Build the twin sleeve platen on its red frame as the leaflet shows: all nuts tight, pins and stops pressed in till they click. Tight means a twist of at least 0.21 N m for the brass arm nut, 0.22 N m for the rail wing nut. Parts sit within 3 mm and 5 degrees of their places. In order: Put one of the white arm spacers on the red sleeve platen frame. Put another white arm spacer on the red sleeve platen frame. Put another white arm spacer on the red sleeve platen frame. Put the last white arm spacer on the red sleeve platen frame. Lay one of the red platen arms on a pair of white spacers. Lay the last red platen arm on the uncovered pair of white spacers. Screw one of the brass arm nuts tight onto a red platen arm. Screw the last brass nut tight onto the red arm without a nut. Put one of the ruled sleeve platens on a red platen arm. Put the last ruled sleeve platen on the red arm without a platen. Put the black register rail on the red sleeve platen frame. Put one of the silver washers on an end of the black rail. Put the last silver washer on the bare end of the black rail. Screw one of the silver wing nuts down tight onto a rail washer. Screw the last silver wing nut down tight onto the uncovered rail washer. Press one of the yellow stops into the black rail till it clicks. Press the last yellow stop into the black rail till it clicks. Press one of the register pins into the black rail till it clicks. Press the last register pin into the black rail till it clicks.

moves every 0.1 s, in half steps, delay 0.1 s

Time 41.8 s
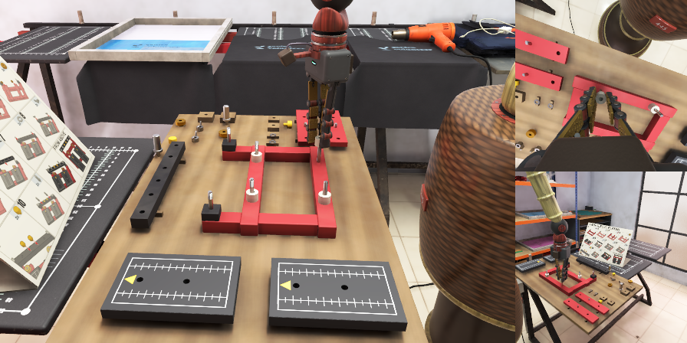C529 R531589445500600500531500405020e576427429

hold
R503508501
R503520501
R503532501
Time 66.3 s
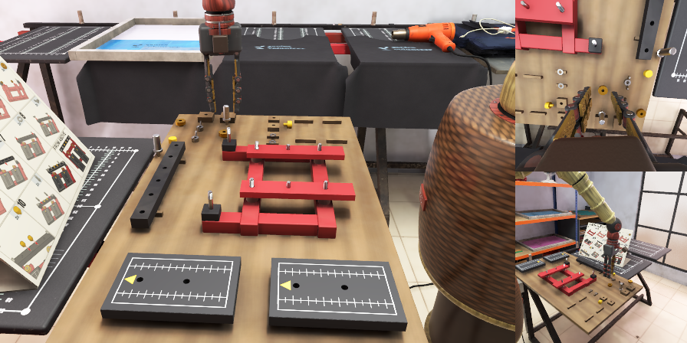C529 R477590490501600499401501488042e546452453

R502538499
R501518497
hold
hold
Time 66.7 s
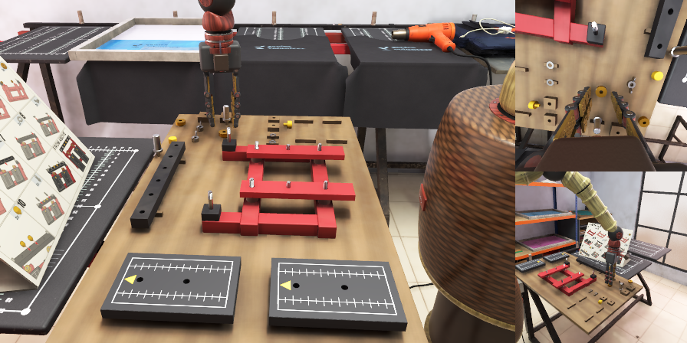C529 R477597490500600499401500485042e544456454

R503498498
hold
hold
hold
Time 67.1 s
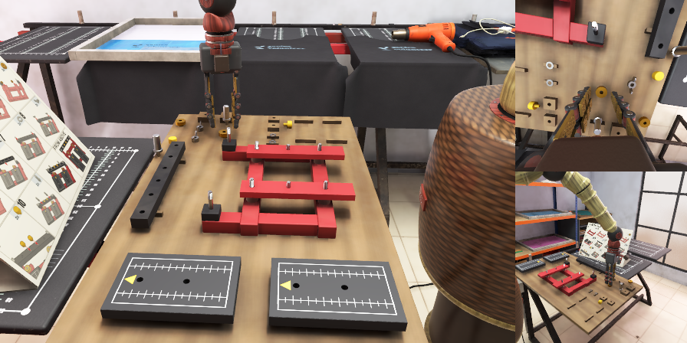C529 R477597490500600499401500485042e544456454

hold
R501496497
R501496494
hold
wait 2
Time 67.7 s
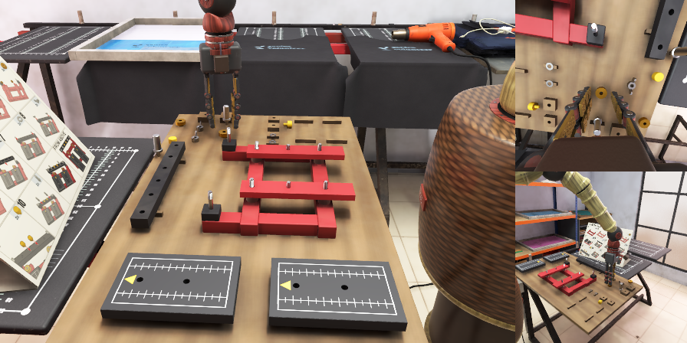C529 R477597490500600500401500485042e544456454

R502504499
R501512497
R501520497
R501522497501500502475
R503520498
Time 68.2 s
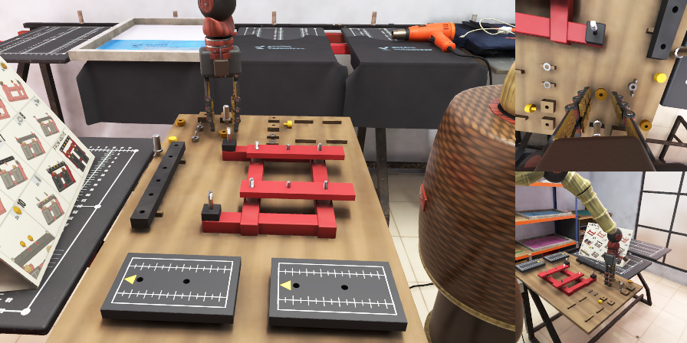C529 R476601490500600499401500485042e543458455

R503514498
hold
hold
hold
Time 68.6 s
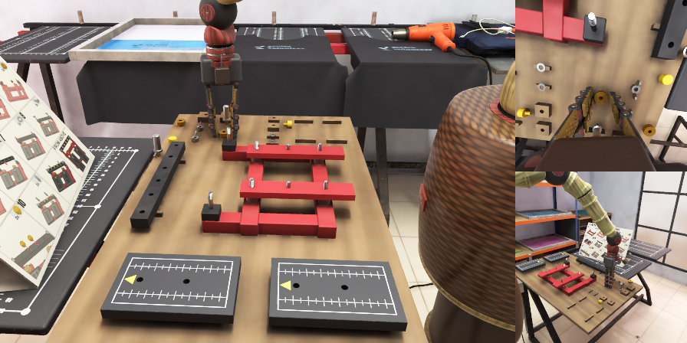C529 R477604490500600500401500485026e542460455

hold
hold
hold
hold
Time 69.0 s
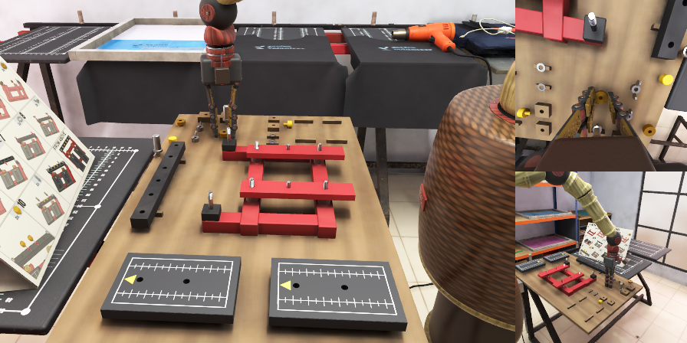C529 R477604490500600500401500485025e542460455

R502480499
R502460499
R502430499
R502410496
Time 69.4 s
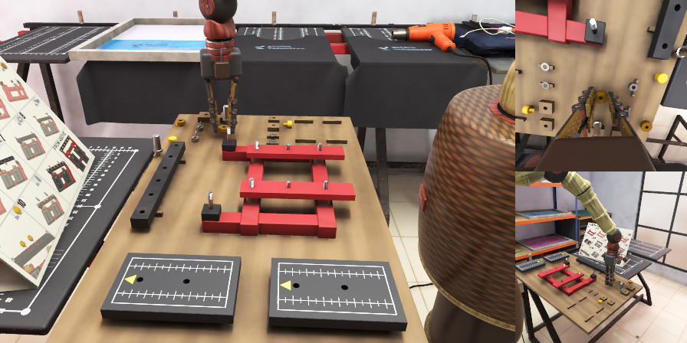C529 R477597490499600500401499485025e545455454

R506398484500492500500
R516402469499482498500
R529424441501466497500
R541452415501450497500
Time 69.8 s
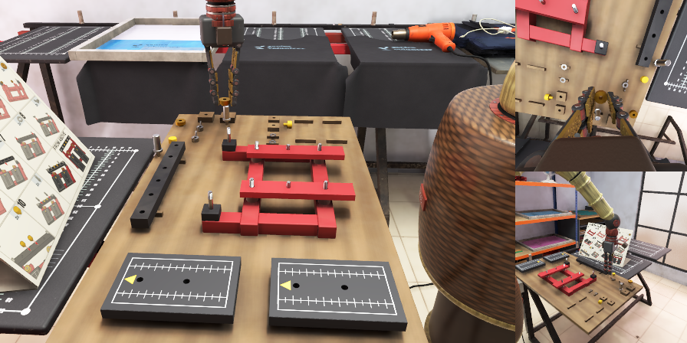C529 R480578484499600500404499473025e553442447

R547478402499438498500
R548490401497434499500
R548496401497434499500
R549498405499438498500
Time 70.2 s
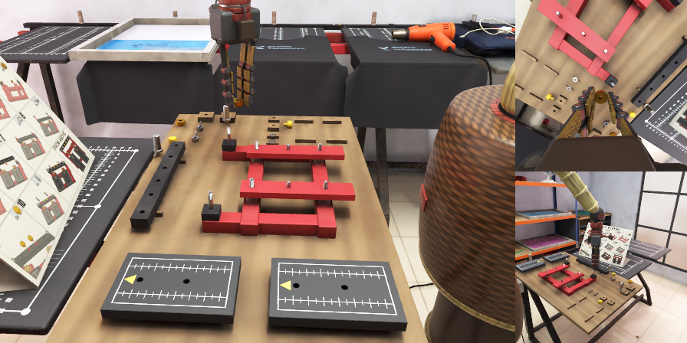C529 R490575463499600500426500432025e561433436

R544498416499450498500
R536500430497464499500
R524504452497478499500
R516508473498488501500
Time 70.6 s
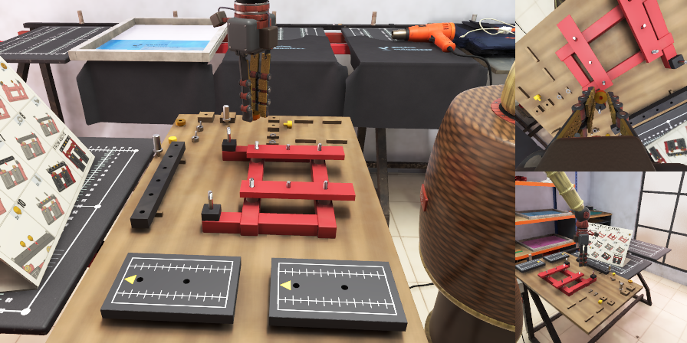C529 R497576448500600500448500414025e565430429

R510508489500494500500
hold
hold
hold
